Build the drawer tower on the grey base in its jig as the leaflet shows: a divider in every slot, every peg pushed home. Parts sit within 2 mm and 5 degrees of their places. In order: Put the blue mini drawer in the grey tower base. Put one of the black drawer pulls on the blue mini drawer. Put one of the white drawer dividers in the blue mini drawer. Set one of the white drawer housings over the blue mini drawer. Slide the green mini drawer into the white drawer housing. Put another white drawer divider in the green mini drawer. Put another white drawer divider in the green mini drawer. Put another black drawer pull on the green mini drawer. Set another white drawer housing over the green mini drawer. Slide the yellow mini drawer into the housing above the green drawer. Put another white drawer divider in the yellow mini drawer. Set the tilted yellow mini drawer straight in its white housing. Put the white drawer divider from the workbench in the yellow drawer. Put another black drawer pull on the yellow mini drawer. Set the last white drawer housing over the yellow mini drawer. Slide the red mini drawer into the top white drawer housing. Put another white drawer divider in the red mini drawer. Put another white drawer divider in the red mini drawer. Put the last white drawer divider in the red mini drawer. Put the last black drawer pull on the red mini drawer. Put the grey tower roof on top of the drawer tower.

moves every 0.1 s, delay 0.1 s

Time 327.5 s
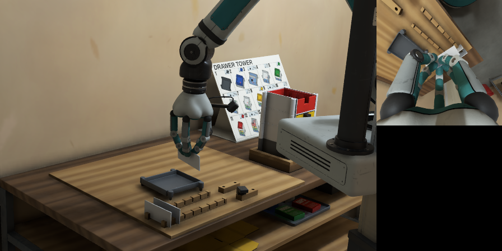C516 R509618603498600500416498445014t500480646i511496647m507511649r493511649l489496646e577481577

R531483540500515501500
R531483540501515501500
R531483540501515501500
R531482540501515501500
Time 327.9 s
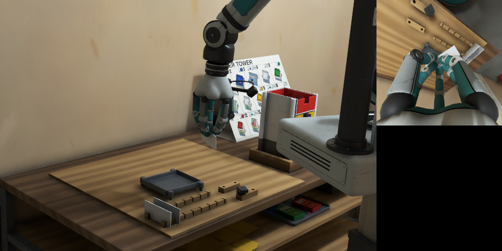C516 R522610621495600501406496466014t500480646i511496647m507511649r493511649l489496646e587477580

R531482540501515501500
R531482540502515501500
R531482540502515501500
R531482540501515501500
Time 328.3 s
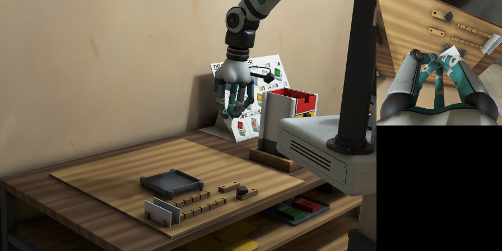C516 R536602640493600503401493489014t500480646i511496647m507511649r493511649l489496646e596475581

R531482540502516501500
R531482540502516500500
R531483540502515500500
R531484540502515501500
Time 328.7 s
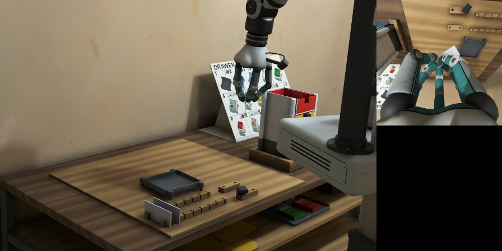C516 R549594658492599507401492513014t500480646i511496647m507511649r493511649l489496646e600475583

R530485541502515501500
R530487542502515501500
R529489544502515500500
R528491544502515500500
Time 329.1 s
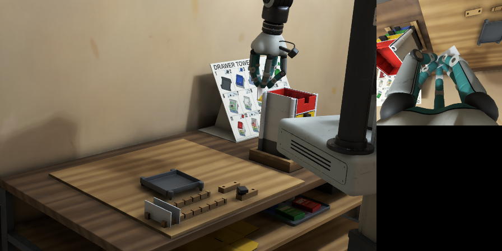C516 R562588677493599511407489535014t500480646i511496647m507511649r493511649l489496646e603476589

R527493545502515501500
R527496545502516501500
R526498546502516500500
R524500545502514500500
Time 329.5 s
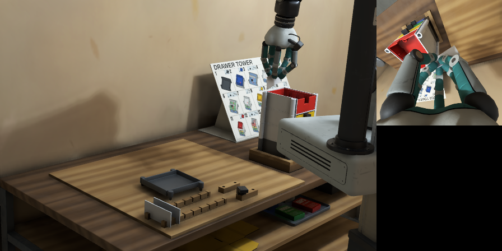C516 R574586698495599514418488556014t500480646i511496647m507511649r493511649l489496646e603481600

R521505538502511500500
R516510530502507500500
R510513518
R505513507
